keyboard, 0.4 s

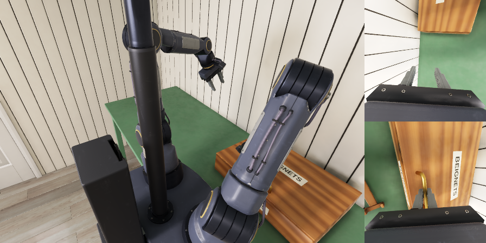R 325 651 558, 42 87 26, 74 -49 46, 10. L 172 379 914, 42 87 27, -74 50 -46, 49. Base. Camera 794, 0 55 84, 100 1 0

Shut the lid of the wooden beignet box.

R> d7 w4 x9
